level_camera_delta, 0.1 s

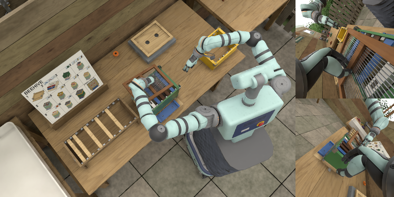R 243 1470 717, -3 100 -1, -79 -3 -61, 26, tips 13 20 105, 18 59 105, 4 59 105. L -9 1479 624, -14 96 23, -80 3 -61, 12, tips 13 -24 104, 19 -50 106, 4 -48 105. Base. Camera 1740, -1 94 34, 100 1 0

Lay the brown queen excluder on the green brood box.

R500500501500500500499t500500500i500500500m500500501 L500500501500500500488t501486496i499510496m499504499 B504455526
